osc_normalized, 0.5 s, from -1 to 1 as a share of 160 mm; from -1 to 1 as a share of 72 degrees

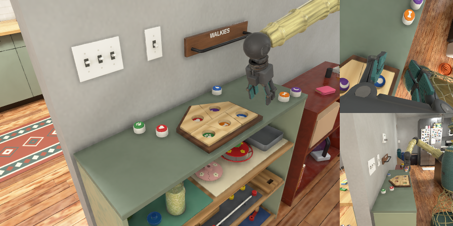R 568 -258 99, -3 -36 -93, -100 8 0, 59. Base. Camera 199 622 582, 60 -60 -52, -73 -68 -5

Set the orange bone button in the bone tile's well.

[-0.083, -0.779, -0.024, 0.084, 0.004, 0.169, -0.05, 0.000, 0.000, 0.000]
